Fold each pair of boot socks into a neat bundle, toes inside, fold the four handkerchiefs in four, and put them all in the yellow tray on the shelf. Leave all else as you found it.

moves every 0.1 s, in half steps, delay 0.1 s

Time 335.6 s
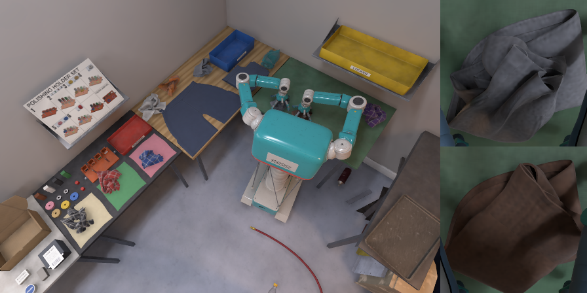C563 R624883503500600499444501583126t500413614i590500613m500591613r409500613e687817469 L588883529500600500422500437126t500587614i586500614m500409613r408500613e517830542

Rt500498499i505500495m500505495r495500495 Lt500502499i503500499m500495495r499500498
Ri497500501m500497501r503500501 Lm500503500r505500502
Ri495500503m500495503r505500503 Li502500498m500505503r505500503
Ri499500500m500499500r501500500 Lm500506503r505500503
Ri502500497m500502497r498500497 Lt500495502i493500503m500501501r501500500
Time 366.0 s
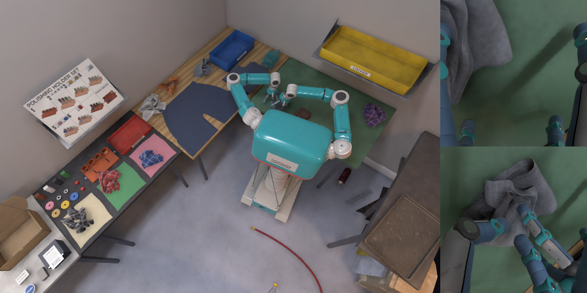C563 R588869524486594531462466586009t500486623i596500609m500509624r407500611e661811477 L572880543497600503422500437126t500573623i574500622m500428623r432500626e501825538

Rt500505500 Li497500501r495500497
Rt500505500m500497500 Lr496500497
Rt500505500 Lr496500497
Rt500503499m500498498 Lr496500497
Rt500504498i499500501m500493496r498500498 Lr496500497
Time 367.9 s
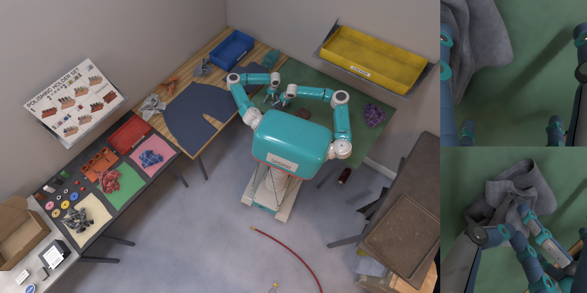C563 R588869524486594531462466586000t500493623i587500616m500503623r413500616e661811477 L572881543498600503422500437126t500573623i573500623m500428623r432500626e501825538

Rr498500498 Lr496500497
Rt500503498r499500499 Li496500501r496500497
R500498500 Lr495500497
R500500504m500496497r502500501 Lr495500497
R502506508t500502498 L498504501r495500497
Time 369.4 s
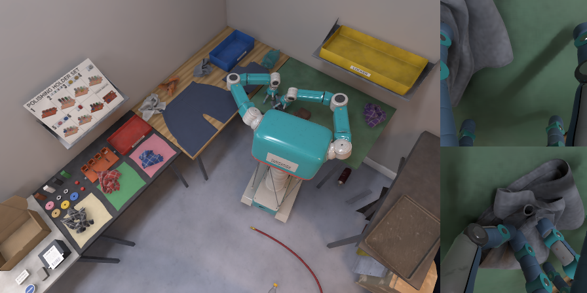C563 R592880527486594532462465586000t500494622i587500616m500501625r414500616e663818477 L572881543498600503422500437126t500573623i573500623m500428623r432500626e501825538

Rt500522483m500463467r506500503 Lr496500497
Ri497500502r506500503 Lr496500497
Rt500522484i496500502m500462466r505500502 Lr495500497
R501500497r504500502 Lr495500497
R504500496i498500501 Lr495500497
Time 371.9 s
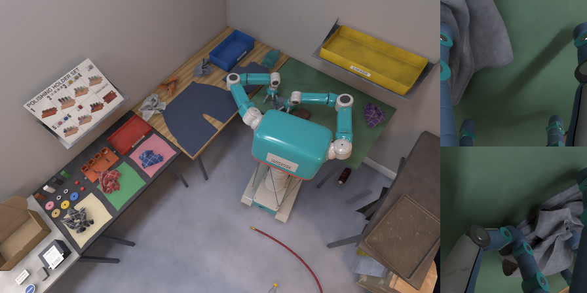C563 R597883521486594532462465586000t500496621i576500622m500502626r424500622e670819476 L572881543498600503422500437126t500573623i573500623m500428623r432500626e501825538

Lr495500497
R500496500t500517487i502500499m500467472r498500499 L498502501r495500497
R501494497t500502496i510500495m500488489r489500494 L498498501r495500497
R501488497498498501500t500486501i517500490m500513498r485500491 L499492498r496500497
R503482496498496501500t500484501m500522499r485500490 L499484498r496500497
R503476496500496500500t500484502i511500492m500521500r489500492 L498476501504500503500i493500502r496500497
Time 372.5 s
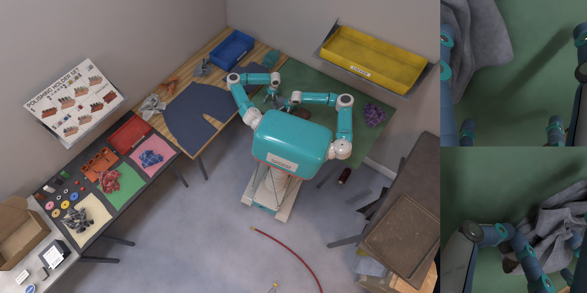C563 R598881521485594531461466586003t500489621i588500615m500505623r413500616e671818476 L572880543497600503422500437126t500573623i571500624m500428623r432500626e501825538

R502472495499494498500t500491501i507500495r492500494 L498472501504500503500i495500501r496500497
R499472498499494498500 L497476504i498500500r496500497
R497472504500492500500t500499500 L496484506i505500499r495500497
R494474510500490500500t500501500m500501500 L496490511501500502500i507500498r495500497
R488474517500490500500 L495494516r495500497
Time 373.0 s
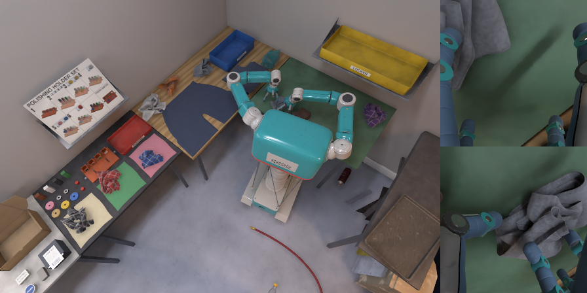C563 R598875521484594530457466584033t500476623i595500610m500523623r403500608e672815475 L571875544496600505422500437126t500573623i567500625m500428623r432500626e502822538

R485480519500490500500 L495496516r496500497
R487488518500492500500 L495500512r496500497
R490494512500492500500 L498506505r496500497
R494498510 L499516503r496500497
R495502507500496500500 L500522500r495500497
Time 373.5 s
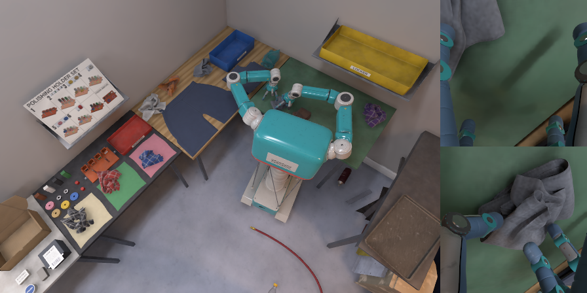C563 R595872525482594528450467580032t500477623i595500610m500523623r403500608e668815476 L571875548495600505422499437126t500573623i572500623m500428623r432500626e501822538

R495504503 L500524500r495500497
R497502499502498499500 L500520500r495500497
R499502498 L499512498r496500497
R500500500 L499506498r496500497
Lr496500497
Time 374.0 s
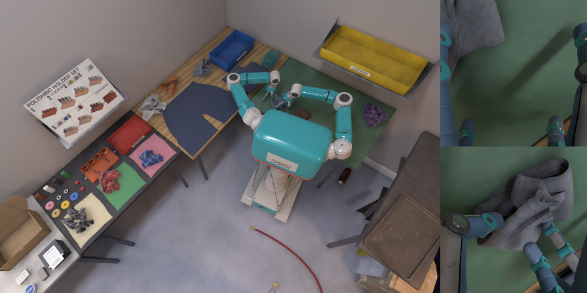C563 R594873526481594528448466578032t500477623i595500610m500523623r403500608e667815476 L571881548496600505422500437126t500573623i574500623m500428623r432500626e502825538

Lr496500497
R499498498 Li498500501r496500497
Lr495500497
Lr495500497
L497502499i497500501r495500497
L497504499r496500497
Lr496500497
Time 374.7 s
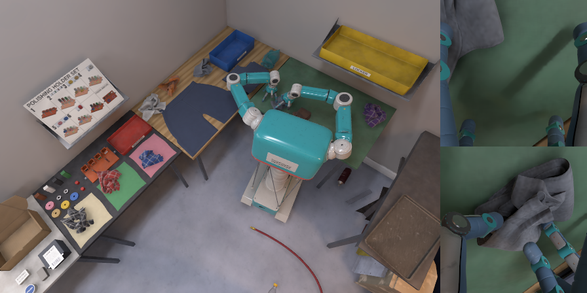C563 R594873526481594528448466578032t500477623i595500610m500523623r403500608e667816476 L571881548496600504422500437126t500573623i574500623m500428623r432500626e501825538

L499502498r496500497
Li496500502r496500497
Lr496500497
Lr495500497
Li495500502r495500497
Lr495500497
Lr496500497
Lr496500497
Li495500502r496500497
Lr496500497
Lr495500497
Lr495500497
Li494500502r495500497
R497502499 Lr496500497
R497506499 Lr496500497
R494516501501498502500 Lr496500497
R492524502 Lr496500497
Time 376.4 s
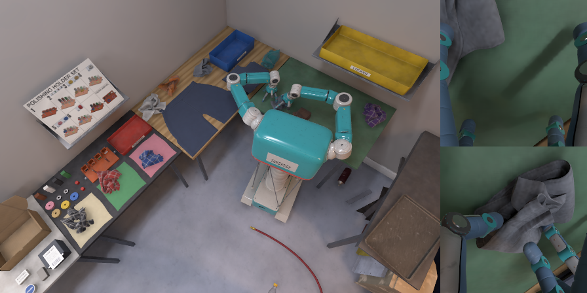C563 R594874526481594528448466578032t500477623i595500610m500523623r403500608e667816476 L571881548496600504422500437126t500573623i573500623m500428623r432500626e501825538

R492522502 Lr496500497
R494516501 L497504499r495500497
R496508500 Lr495500497
Lr495500497
Lr496500497
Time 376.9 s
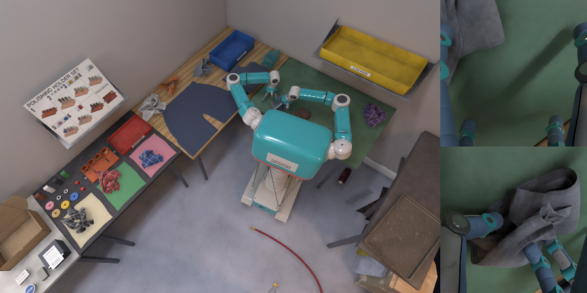C563 R592879527480594528447466578032t500477623i595500610m500523623r403500608e666820477 L571881548497600504422500437126t500573623i573500623m500428623r432500626e501825538

Li494500503r496500497
Lr496500497
Rt500504501m500495500 Lr496500497
Lr496500497
Rt500505500m500494500 Lr495500497
Rt500506500m500494500 Li493500502r495500497
Rt500506500m500494500 Lr495500497
Rt500506500m500494500 Lr496500497
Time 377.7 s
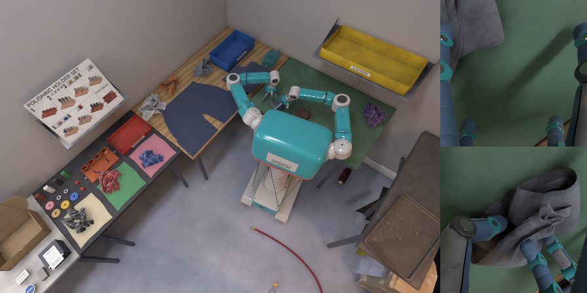C563 R592879527480594528447466578022t500482623i595500610m500518624r403500608e666820477 L571881548497600504422500437126t500573623i573500623m500428623r432500626e501825538

Rt500506499m500494499 Lr496500497
Rt500506499m500494499 Lr496500497
Rt500505500m500494500 Lr496500497
Rt500505500m500495500 Lr495500497
Rt500505500m500494500 Lr495500497
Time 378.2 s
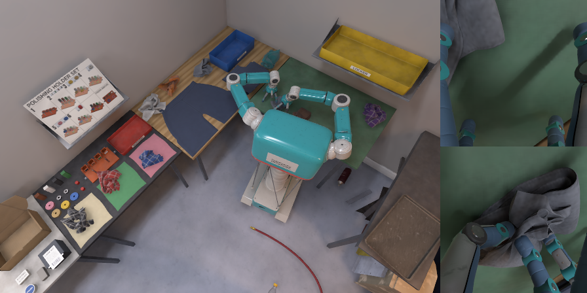C563 R592879527480594528447465578005t500491623i595500610m500510623r403500608e666820477 L571881548497600504422500437126t500573623i573500623m500428623r432500626e501825538

Rt500506500m500491501 Li493500503r495500497
Rt500507499m500490500 Lr496500497
Rt500507497m500486496 Lr496500497
Rt500516490i499500500m500471485r502500502 Lr496500497
Rt500525481i497500503m500458470r505500504 Lr496500497
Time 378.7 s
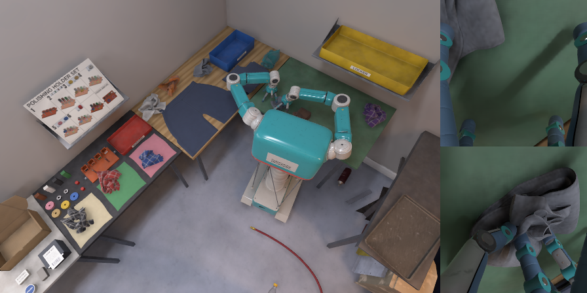C563 R592879527480594528447465578000t500494626i595500610m500508628r403500608e666820477 L571881548497600504422500437126t500573623i573500623m500428623r432500626e501825538

Rt500530476i495500504m500453461r507500505 Lr496500497
Ri495500504m500455462r505500504 Lr495500497
Ri495500504r505500504 Lr495500497
Ri495500503r506500504 Lr495500497
Lr496500497
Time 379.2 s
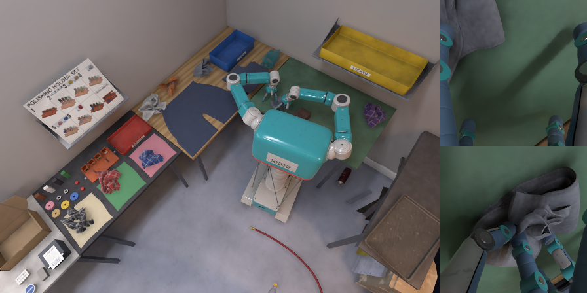C563 R592879527480594528447465578000t500493626i589500615m500505627r410500614e666820477 L571881548497600504422500437126t500573623i573500623m500428623r432500626e501825538

Ri498500502r506500504 Li492500503r496500497
Ri495500503r506500503 Lr496500497
Rr506500503 Lr496500497
Lr496500497
Rr505500502 Lr495500497
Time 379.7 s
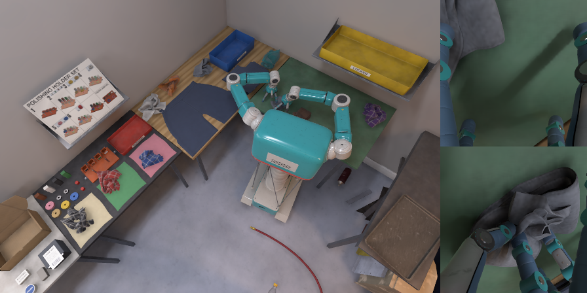C563 R592879527480594528447465578000t500493626i582500619m500505627r420500620e666820477 L571881548497600504422500437126t500573623i573500623m500428623r432500626e501825538

Ri498500501 Lr495500497
Lr495500497
Lr496500497
Ri499500500 Lr496500497
Lr496500497
Ri498500501 Lr496500497
Ri497500501 Lr495500497
Lr495500497
Lr495500497
Lr496500497
R504498496 Li492500502r496500497
R507498492 Lr496500497
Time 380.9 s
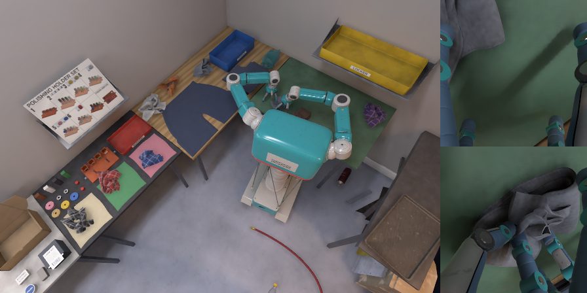C563 R592879527480594528447465578000t500493626i575500622m500505627r425500622e666820477 L571881548497600504422500437126t500573623i573500623m500428623r432500626e501825538

R508498489 Lr496500497
R506498490 Lr496500497
R509496491e508490498 Li492500503r495500497
R509496491 Lr495500497
R508498489 Lr495500497
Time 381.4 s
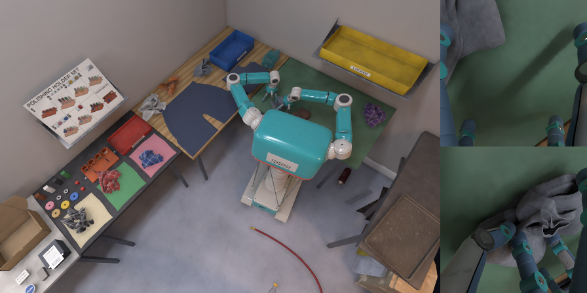C563 R595879525480594529447465578000t500493626i575500622m500505627r425500622e668819476 L571881548497600504422500437126t500573623i573500622m500428623r432500626e501825538

R508500489 Li491500504r496500497
R508498489 Lr496500497
R510496488 Lr496500497
R510496488 Li488500505r496500497
R509498491 Lr495500497
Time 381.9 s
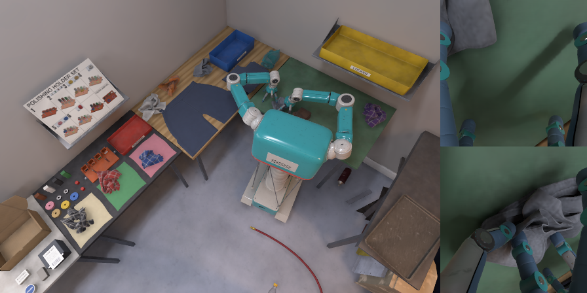C563 R596879522480594529447465577000t500493626i575500622m500505627r425500622e671818475 L571881548497600504422500437126t500573623i575500622m500428623r432500626e501825538

R507498492 Li490500504r495500497
R507498492 L498502501i490500503r495500497
L498504501r496500497
Li490500503r496500497
Lr496500497
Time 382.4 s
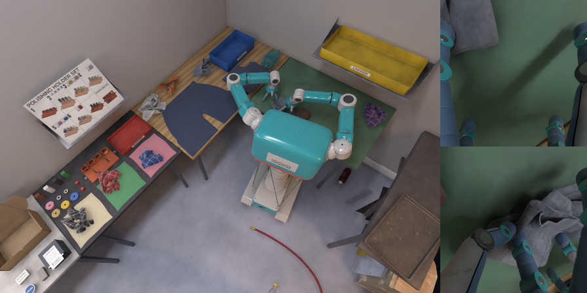C563 R598879520480594529447465578000t500494626i575500622m500505627r425500622e674817475 L571881548496600504422500437126t500573623i572500623m500428623r432500626e501826538

Lr496500497
Lr496500497
Li490500503r495500497
Rm500456463 Lr495500497
R503498496t500522483i505500498m500465474r495500498 Lr495500497
R505500493497502499500t500504494i512500494m500487489r487500493 Lr496500497
R507504492496502497500t500488499i515500491m500512497r484500490 Lr496500497
R505504493493502495500t500488499m500515496r485500490 Lr496500497
R504504496490500494500t500488499i510500492m500518496r489500492 Lr496500497
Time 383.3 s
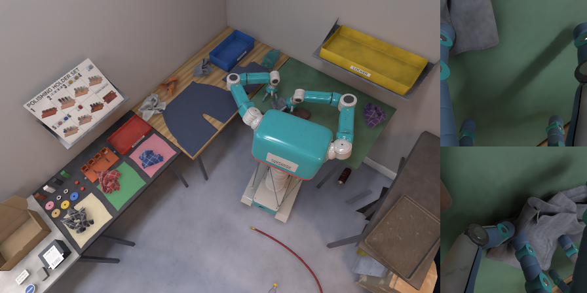C563 R599879519481594527448467578001t500490623i585500617m500505625r414500616e674818475 L571881548497600504422500438126t500573623i572500623m500428623r432500626e501826538

R501502497490500494500t500496499i508500494m500510499 Lr496500497
R499500498493500495500m500503501 Li491500503r495500497
R500498500496500496500 Lr495500497
Lr495500497
Lr496500497
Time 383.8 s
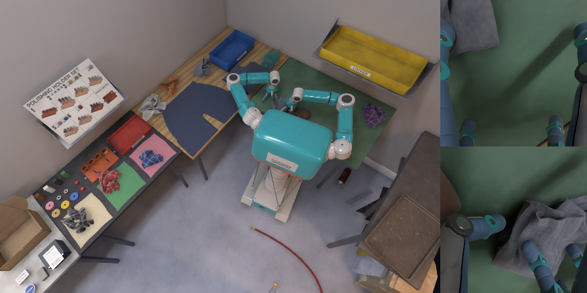C563 R600880519486597520446475581026t500481623i597500608m500520623r403500608e671817475 L571881548497600504422500438126t500573623i572500623m500428623r432500626e501826538

Lr496500497
Lr496500497
Li492500503r496500497
Lr495500497
R499498498497500499500 Lr495500497
Lr495500497
R501500497496500497500 Lr496500497
R504502496496500496500 Lr496500497
R505504493493500495500 Lr496500497
